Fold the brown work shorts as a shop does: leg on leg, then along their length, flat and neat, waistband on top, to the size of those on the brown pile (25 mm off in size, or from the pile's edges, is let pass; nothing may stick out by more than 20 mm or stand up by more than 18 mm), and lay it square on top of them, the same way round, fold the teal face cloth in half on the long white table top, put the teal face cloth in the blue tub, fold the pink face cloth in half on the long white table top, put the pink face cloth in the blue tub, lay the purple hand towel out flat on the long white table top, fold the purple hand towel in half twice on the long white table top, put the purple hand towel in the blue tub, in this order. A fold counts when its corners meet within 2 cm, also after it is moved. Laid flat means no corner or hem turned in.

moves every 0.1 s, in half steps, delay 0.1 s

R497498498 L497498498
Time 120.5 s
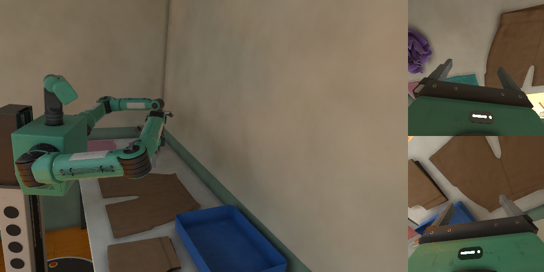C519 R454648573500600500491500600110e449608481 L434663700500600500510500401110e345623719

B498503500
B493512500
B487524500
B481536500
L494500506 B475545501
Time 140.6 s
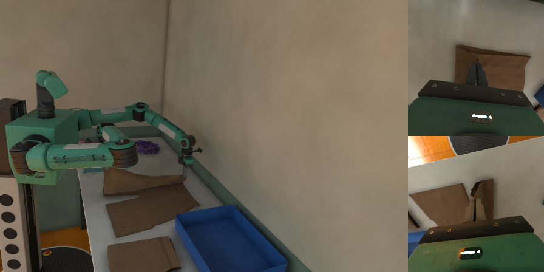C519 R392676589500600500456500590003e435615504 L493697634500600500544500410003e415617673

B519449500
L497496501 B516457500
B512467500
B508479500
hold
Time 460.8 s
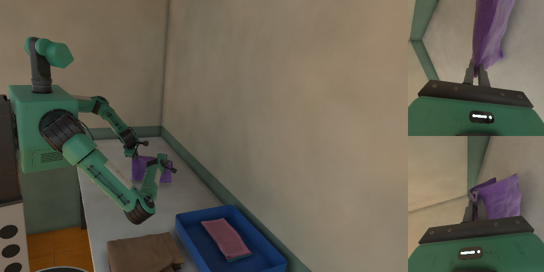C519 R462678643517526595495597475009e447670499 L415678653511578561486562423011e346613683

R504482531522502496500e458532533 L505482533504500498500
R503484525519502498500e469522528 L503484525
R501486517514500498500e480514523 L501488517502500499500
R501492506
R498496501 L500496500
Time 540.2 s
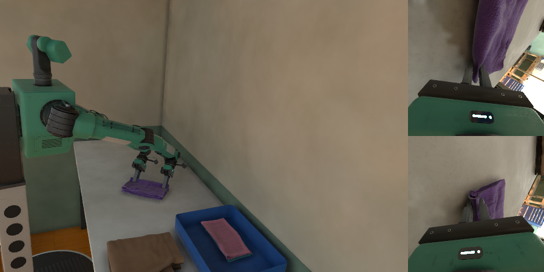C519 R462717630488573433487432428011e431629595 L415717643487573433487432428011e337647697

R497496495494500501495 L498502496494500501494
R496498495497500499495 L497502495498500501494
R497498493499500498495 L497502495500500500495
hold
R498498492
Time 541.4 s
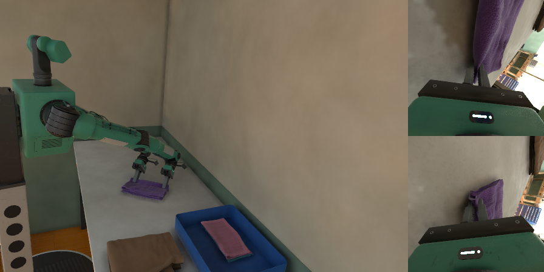C519 R462717630488571430487429431010e428632598 L415717642487570429487428431010e336648696

R498488490503500501500 L497490495504500500500
R499480487506500499500 L497482493508500498500
R496474486508500498500 L496474491510500498500
R494468487509500500500 L497470488510500498500
R496468486509500500500 L495470489511500499500
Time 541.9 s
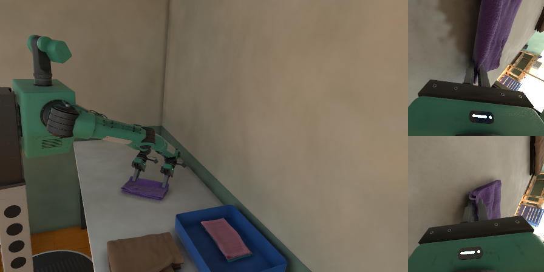C519 R462714629489573433487432428010e437624592 L415714641488573433487432428010e336645699

R497468488513500499500 L495468489513500499500
R497470488517500499500 L497468488516500497500
R498470486519500498500 L495470485521500497500
R497470484521502497500 L495470485522500496500
R497470484522502496500 L495472485522500496500e519462507
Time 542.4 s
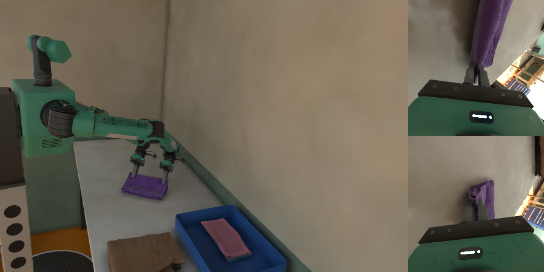C519 R461705625490583445486444419010e452609576 L414705637490583446485445418010e337637703

R496470486522500496500 L496472486521500497500e522460505
R497470488522500496500 L495470489522500496500e523464502
R496472491522500496500 L495472494522500496500e522468501
R498472496522500496500 L496474497522500496500
R499472498523500498500 L497474499525500497500
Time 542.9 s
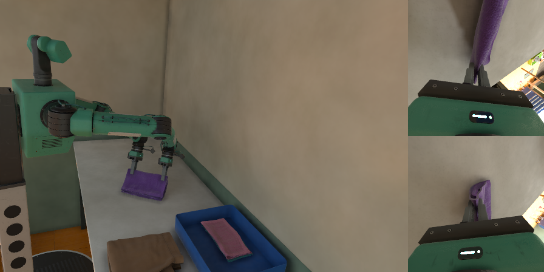C519 R460698622494593463484462409010e459599561 L414698634493593464484463409010e343627704

R499472498525500497500 L498474501525500497500
R498472501524500495500 L498474501524502495500
R499474503524500495500 L496474502524502495500
R499474503524500495500 L497474504524500495500
R498474505524500495500 L498474505524500495500
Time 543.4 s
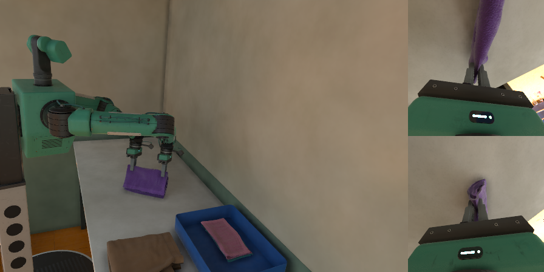C519 R460691623497599485483484403010e463593547 L414691635497599485482485403010e349618703

R500474509524502495500 L498476510525500497500
R501476513522500496500 L500476513522500496500
R501478515521500497500 L501478515521500497500
R500482513516500497500 L500484513517500499500
R501486511513500499500 L499488512513500499500
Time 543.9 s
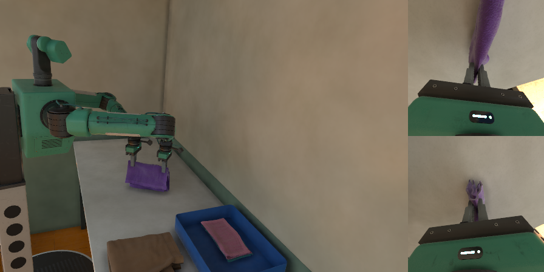C519 R461685626501600505482505402010e464591538 L414685637500600506482506402010e354610701

hold
hold
hold
hold
hold
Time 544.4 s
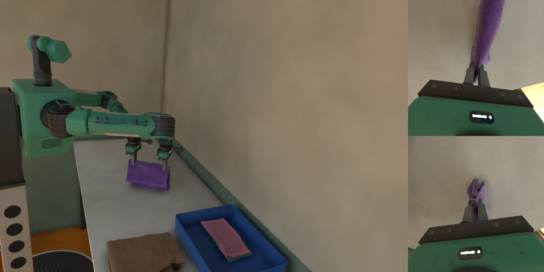C519 R461684626501600508482508402010e464591537 L415684638501600509482509402010e354609700

L494498501
hold
hold
R498498501
hold
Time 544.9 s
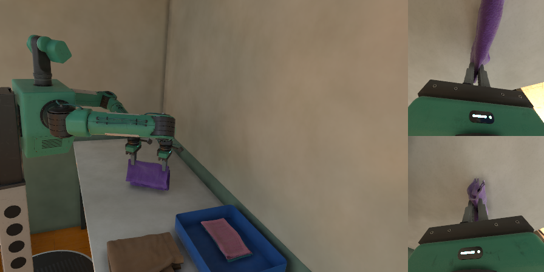C519 R461684626501600508482508402010e464591537 L414684639501600509482509402010e354609701

hold
hold
hold
hold
hold
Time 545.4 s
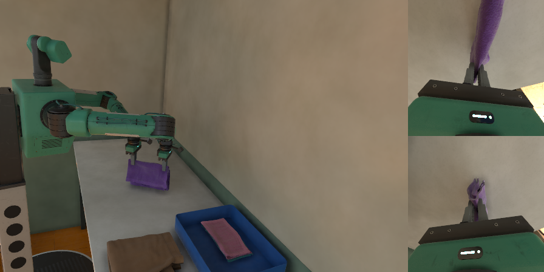C519 R461684627501600508482508402010e464591537 L414684639501600509482509402010e354609701

hold
hold
hold
hold
hold
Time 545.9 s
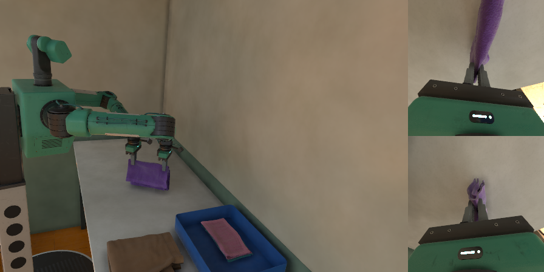C519 R461684627501600508482508402010e464591537 L414684639501600509482509402010e354609701

hold
hold
hold
R497496495499500498500 L496496495500500500500
R496494486496500500500 L494494487497500499500
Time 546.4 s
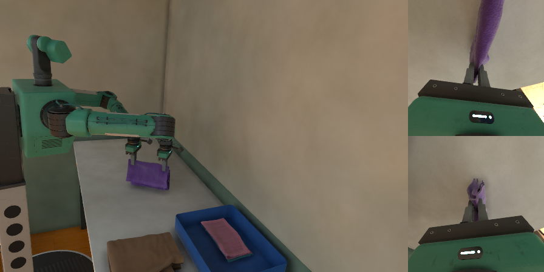C519 R461684626501600508482508402010e464591537 L414684638501600509482509402010e354609700

R494492478491500500500e499488503 L492492477494500501500
R492492473489500501500 L491492471492500502500e503502496
R492492468489500501500 L490492469492500502500
R492492464487500501500 L490492465490500502500
R491494462486500502500 L489494463490500502500
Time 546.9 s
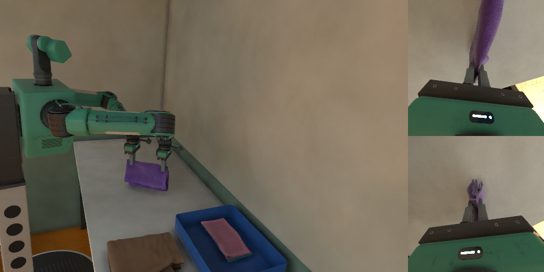C519 R460683620500600500482500402010e464588535 L413683632500600503482503402010e355610699

R492494464485502501500 L490494465489500501500
R490496465485502501500 L490496465489500501500
R490496465485500501500 L490496465490500502500
R492498464484500503500 L489498463490500502500
R492498464484500503500 L490498465492500502500
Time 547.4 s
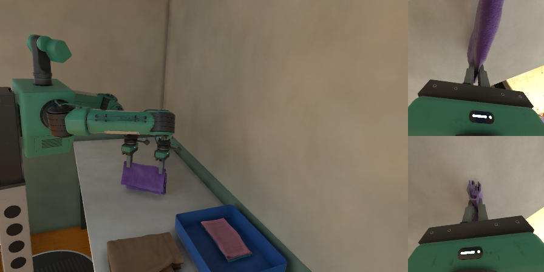C519 R458682610498599487482487403010e464586534 L411682622499600494482493402010e357614697

R493498466484500503500 L491498467492500502500
R493498470485500501500 L491500471492500502500
R493500477487500501500 L492500477494500501500
R494500483491500500500 L492500484496500500500
R496500491496500500500
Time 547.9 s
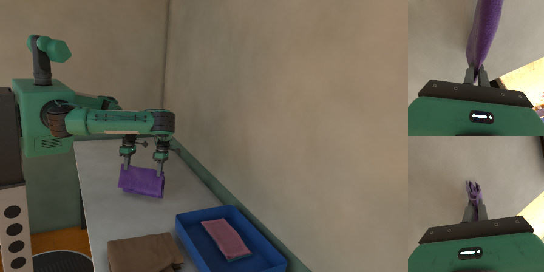C519 R457683602496597475482474405010e464586534 L410682614498599488482487402010e358617695

hold
hold
L496498500
hold
hold
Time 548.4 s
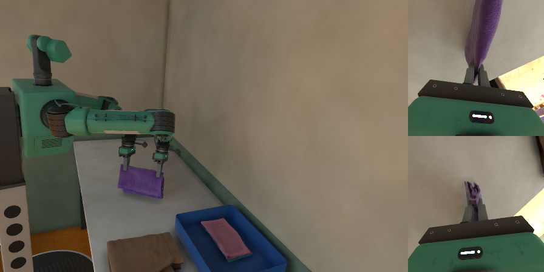C519 R456683601495596474482473405010e464586534 L410683613498599487482487402010e358617695

R498500501497500499500 L496500502498500501500
R499502503496500500500 L497504504
R501508506494500501500 L498508505496500502500
R500512509494498501500 L499510507
R501514511494498501500 L499514512496498500500e491506509
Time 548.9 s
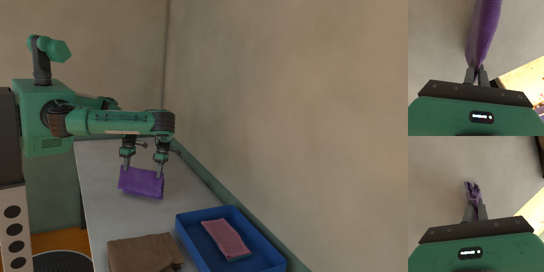C519 R457685603495595470483470406010e464588537 L410684614497599486482485403010e357618695

R501514511494500501500 L499516512496498500500
R500516513494500501500 L498514514496500502500
R501514515494500501500 L499512516496500502500
R501512517 L499514516
R501512517 L500514518
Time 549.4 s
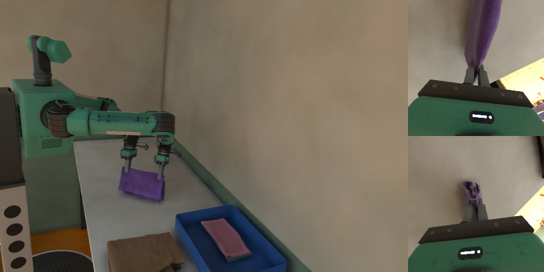C519 R458689607493594466483465408010e463591545 L411689618497598483483482403010e354620697

R501512517 L500512520
R502512519 L500512520
R501512522 L500512520
R500512520 L500512520
R500512520 L500512520
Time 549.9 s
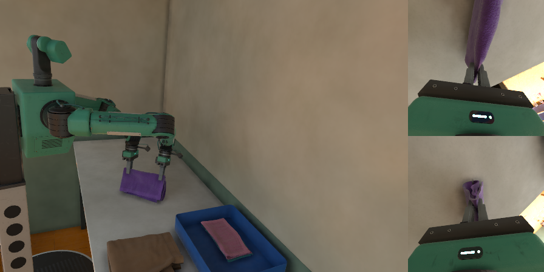C519 R458693612494594466483465408010e462595550 L412693623497598483483483403010e352622699

R502512519 L500514520
R501512517 L500514520
R501512517 L500512518
R501512517 L500512518
R502512519 L502512519
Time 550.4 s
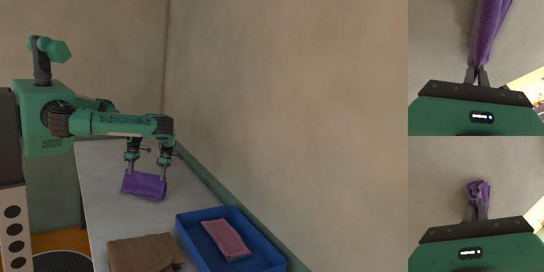C519 R459697617493594466483465408010e461598556 L412697629497598483483483403010e349623701

R502512519 L502512519
R500512518 L500514518
R500514518 L500514518
R501514517 L501514517
R501512517 L501514515
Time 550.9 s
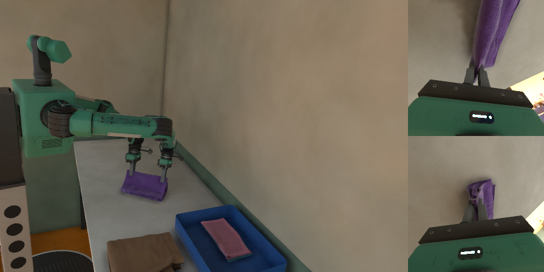C519 R460701622494594466483465408010e459602561 L413701634497598483483483403010e347625702

R502512514 L500512513
R501510511 L501508511
R499506507 L500506509
R500502504 L498504505
hold
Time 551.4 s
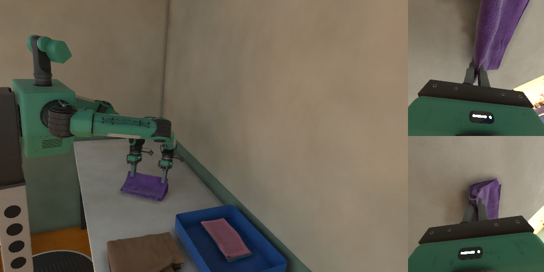C519 R461704625494594466483465408010e457604564 L414704637497598483483483403010e346626702

hold
R497494495497500499500 L497494495502500499500
R497492493496500500500 L497492493505500497500
R497488488494500501500 L497488488510500498500e514484493
R495486485494500501500 L496486486513500499500e522478490
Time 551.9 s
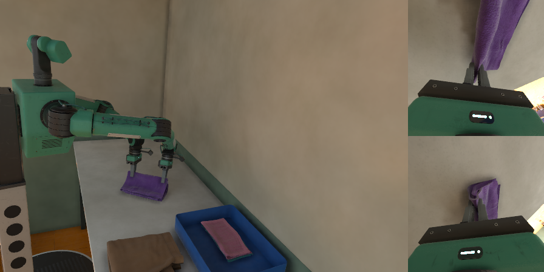C519 R461703624493593464483463409010e458604564 L414703635498599487483487402010e348624701

R494484483491500500500 L497484484514500498500
R493484481489500501500 L496484482514500498500
R493482481490500502500 L494484483516500497500
R493482481490500502500 L494484483518502496500
R493482481489500501500 L496482482518502496500
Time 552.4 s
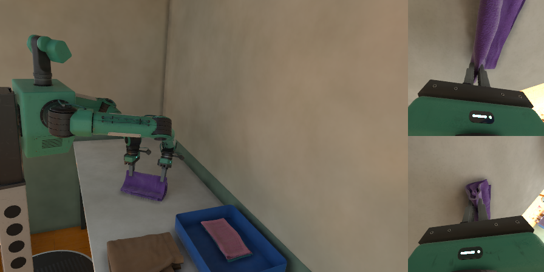C519 R459699619492590457484456412010e458601564 L413699631501600501482501402010e355620697

R495482480489500501500 L496482482519500498500
R496482482490500502500 L493482481519500498500
R496482482490500502500 L494482483518500496500
R493482481489500501500 L494484483518500496500
R493482481489500501500 L494484483518500496500
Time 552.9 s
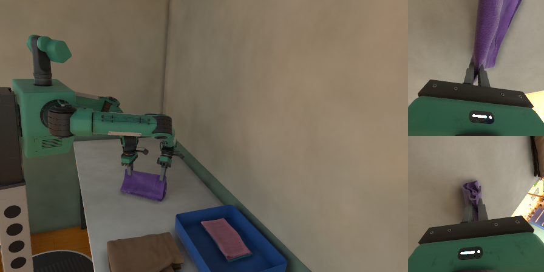C519 R459695614491585449484448416010e458599563 L413694626503598518482518403010e362615690

R494482483490500502500 L494482483518500496500
R495482480490500502500 L494480483520500495500
R495482480489498501500 L494482483520500495500
R494482483489500501500 L491482482519500498500
R494482483489500501500 L492482484519500498500
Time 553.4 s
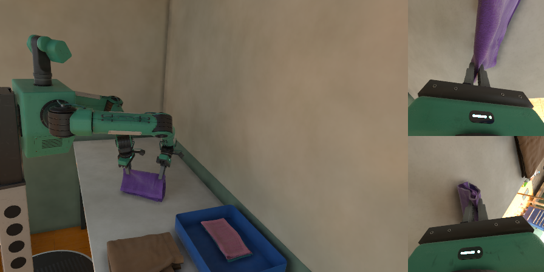C519 R458691609490581442485441421010e459597563 L412690621507594534483535408010e370612681

R494480483489500501500 L494482483519500498500
R494480483490500502500 L494480483521500497500
R494480483490500502500e498492505 L492480484520500495500
R494482483492500502500e499490503 L493482486518500496500
R495482485491500500500 L493482486516500497500
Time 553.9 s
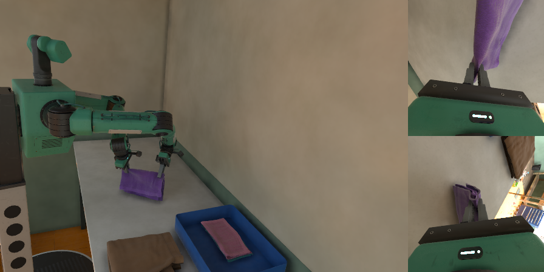C519 R457686605488575435487434426010e459594562 L411685616510586550484551415010e376609671

R497486488491500500500 L495486489514498498500
R497488493 L497490493510500498500
hold
L496496500
L496498500e500496500
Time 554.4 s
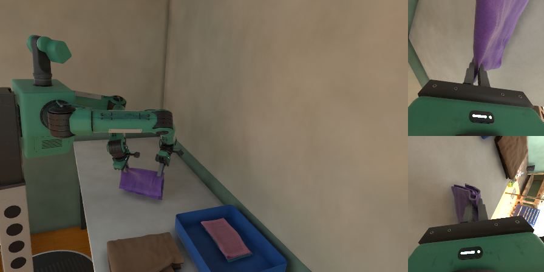C519 R457684603488573433487432428010e459593562 L411683614511582556485557419010e378608666

Le500496500
hold
hold
hold
hold
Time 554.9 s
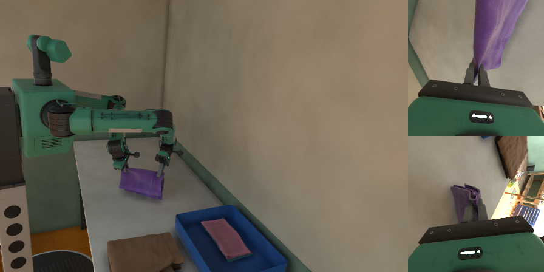C519 R457684603488573433487432428010e459593562 L411683614511582556485557419010e378607666

hold
hold
hold
hold
hold
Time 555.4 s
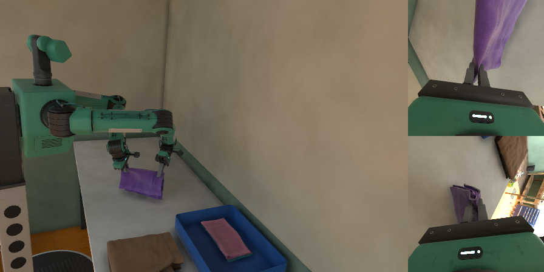C519 R457684603488573433487432428010e459593562 L410683614511582555485557419010e378607666

hold
hold
hold
hold
hold
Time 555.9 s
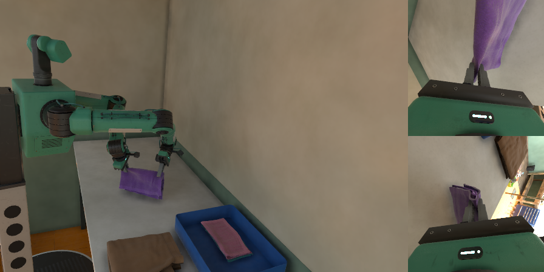C519 R457684603488573433487432428010e459593562 L411683614511582555485557419010e378607666

hold
hold
hold
hold
hold
R498500501 L497502504
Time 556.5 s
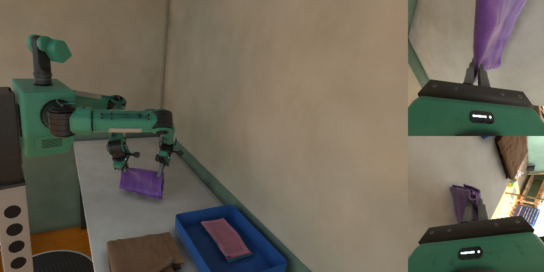C519 R457684603488573433487432428010e459593562 L411683614511582555485557419010e378607666

R497504504498500501500 L496506506
R499508507 L498510510503498501500
R499512512 L499512512
R500514513 L500514513
R501514515 L499516516
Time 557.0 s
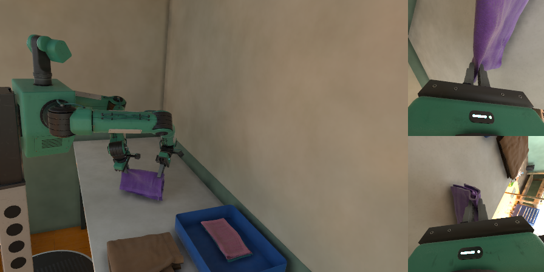C519 R457687605488573433487431428010e458596565 L411687617510582556486557419010e378609667

R501514515 L499514516
R499512516 L499514516
R501512517 L500512518
R502512519 L500512520
R500512520 L500512520
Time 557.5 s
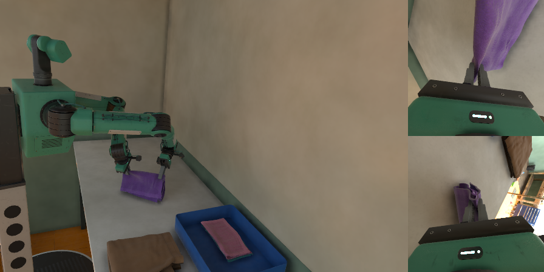C519 R458691610487573433487431428010e456600570 L412691622510582556486557419010e376610670

R500510520 L500512520
R502510519 L500512520
R500512518 L500512520
R500512518 L500512520500500500500e493500514
R502512519 L500512520498500501500e493498514
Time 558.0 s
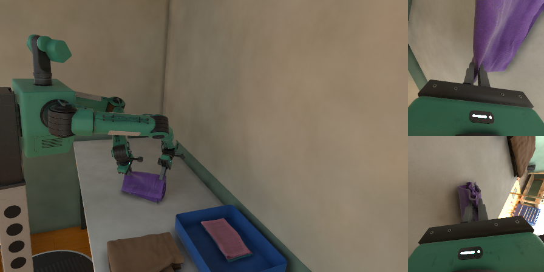C519 R459695615488573432487431428010e453604575 L413695627510582556485557419010e374611673

R502510519 L500510518496500502500
R500512518 L500510518
R500512518 L500512518497500499500
R501512517 L500514520496500500500
R501512517 L502512519496500500500
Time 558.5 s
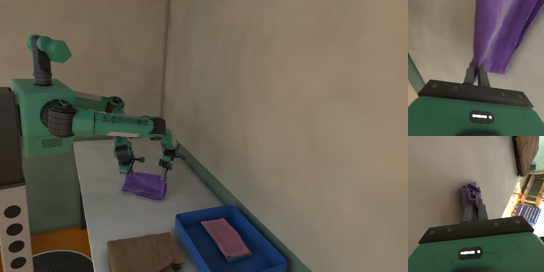C519 R460699620488573432487431428010e450608580 L413698631509584554485554417010e373612676

R501512517 L501512517494500501500
R501510517 L501512517492500502500
R499510516 L501512517492500502500
R500512513 L499512516492500502500
R500512513 L500510513492500502500
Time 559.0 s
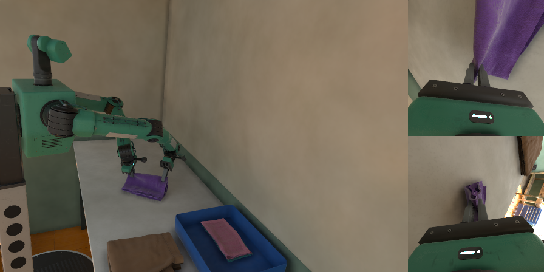C519 R460703625488573432487431429010e445614586 L414702637508588547484548414010e368614682

R500508509 L501508511494500501500
R498504505 L499506507494500501500
hold
R497498499
hold
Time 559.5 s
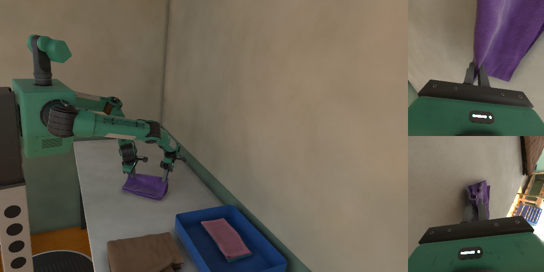C519 R461705627488573432487431428010e443616588 L415704639508590544484544412010e367614685

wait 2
R499498498500500500500
R498498501 L498498501497498499500
R498498501502500499500 L499500503494498501500
R499500503506500499500 L498502505490500502500
R501502506508500498500 L499504507486500502500
R500504509510500498500 L498506510481500502500
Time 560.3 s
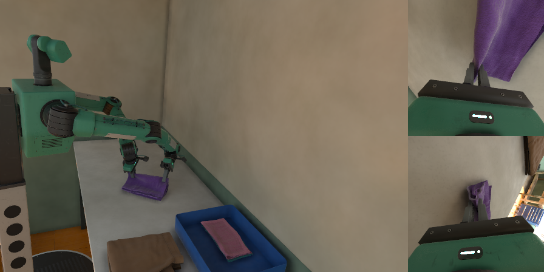C519 R461705628488576436487434426010e443615587 L415705640506593537484538409010e364615688

R499504512510500498500 L500506513479500503500
R501504511512500497500 L500506513479500503500e476500529
R501506511513500499500 L499506512479500503500e475504527
R500506509513500499500 L501506511479500503500
R500506509512500497500 L501508511481500502500
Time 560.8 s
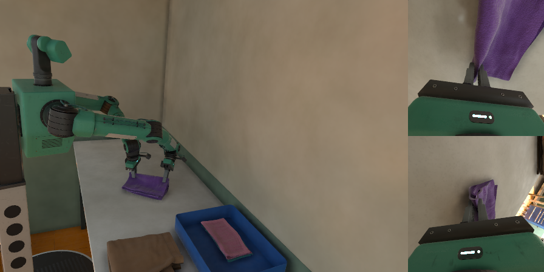C519 R462707631489582444485443419010e445614585 L415707643504598519483520403010e357616696

R501506511512500497500 L500508509484500503500
R501508511514500498500 L501508511486500502500
R500510509514500498500 L501508511484500503500
R500510509513500499500 L501508511484500503500
R501508511513500499500 L500510509484500503500
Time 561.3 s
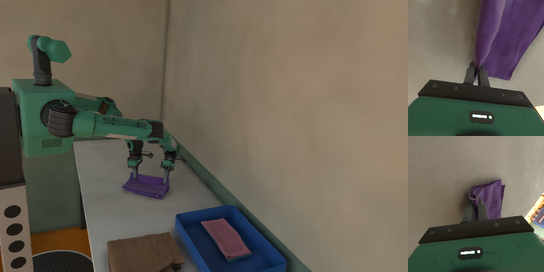C519 R462710634491588453484452413010e447614582 L416710646501600505482505402010e351620700

R501508511512500497500 L500510509483500501500
R500510509512500497500 L500510509483500501500
R499510507512500497500 L500510509484500503500
R499510507513500499500 L499510507484500503500
R499508507511500499500 L501508506486500502500
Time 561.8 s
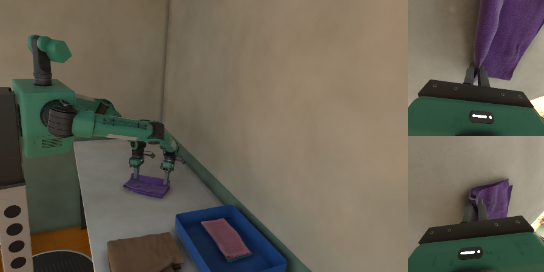C519 R463713637493593463483462409010e449614580 L416713649499599490482489402009e346624703

R501508506508500498500 L501508506487500501500
R500506504505500497500 L500506504490500502500
R499502503504500498500 L496504502494500501500
R498500501
hold
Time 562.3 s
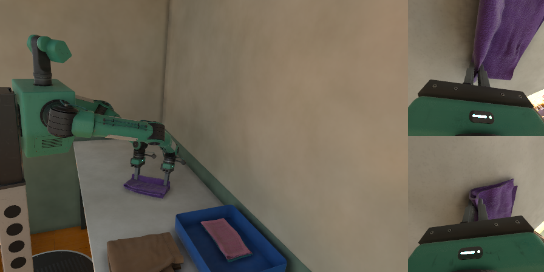C519 R463715638494594466483466408010e449614579 L416715650498598482483482403010e344626704

hold
R499498503502500499525 L500498500499500503525
R500498504504500500540 L500496504499500503540
R499496507504500500540 L501496506498500501540
R498494505504500498529 L501496506498500501524
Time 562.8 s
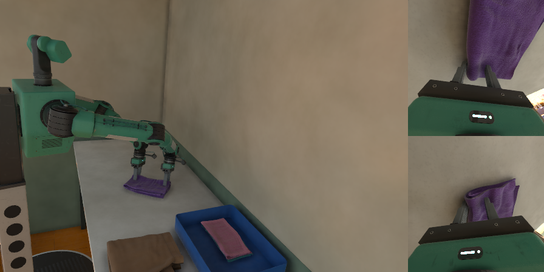C519 R463715639494595468483467407059e449614579 L417714651496598481483481403062e344626704

R498494505504500498500 L500494504e504496498
R500494504504500498500 L499494503e504492500
R501494506504500500500 L500494504
R499494507504500500500 L500496504498500501500
R500492504504500500500 L500494504
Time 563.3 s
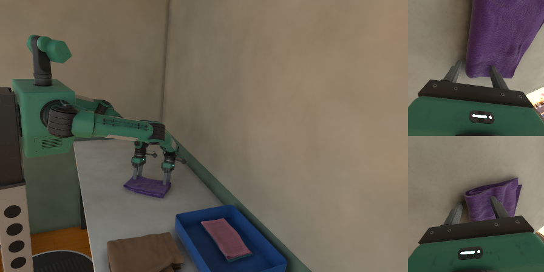C519 R463714641494596471483471406069e450613578 L417713653496598480483480404068e344625704

R500492504504500498500 L498494505
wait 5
L499498498
hold
hold
hold
R497490499502500499500 L499494498497500499500
